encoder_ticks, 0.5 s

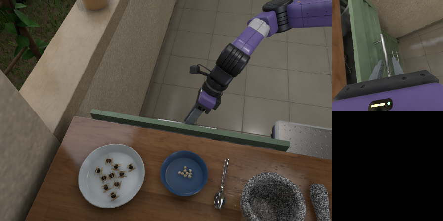R joints 40 58 -89 114 -135 72 76, 836 224 40, 41 39 -82, 0 -90 -43, 30. Torso joints 338. Camera 772 693 837, 15 -53 -84, -98 -21 -5
2505,2710,1036,3344,515,2867,2913,30,338

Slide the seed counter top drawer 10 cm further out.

2497,2704,1033,3328,506,2857,2909,30,338
